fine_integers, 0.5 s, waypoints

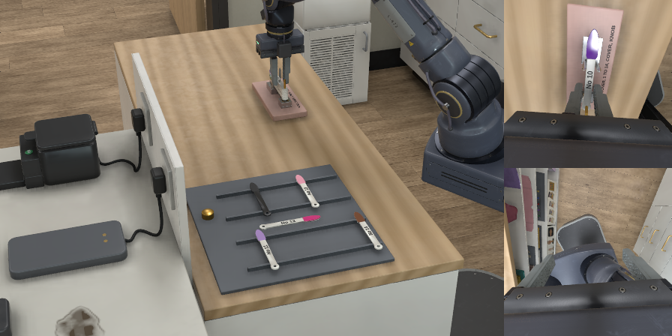R 251 -170 281, 0 0 -100, -31 -95 0, 110. L 567 205 76, 0 0 -100, -54 -84 0, 18. Base. Camera -666 1672 1000, 57 -63 -53, -75 -66 -2
25137,-16973,28089,-31003,4865,59,11000,56695,20502,7567,30145,-8839,-73,1771,0,0,0

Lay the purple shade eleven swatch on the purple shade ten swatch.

25142,-16974,28086,-31014,4866,53,11000,52464,25830,12115,30145,-8841,-57,1771,-1,-5,-3
